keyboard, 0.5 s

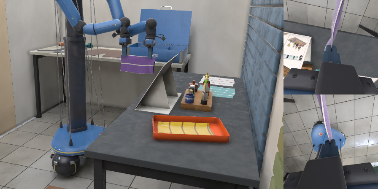R -109 358 2127, 1 100 0, -27 0 -96, 2. L 70 357 2076, 1 100 0, 27 -1 96, 2. Base. Camera 568, 1 29 96, 100 -4 0

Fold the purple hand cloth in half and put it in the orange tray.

R> x1 L> x1 B -11 -19 0.1
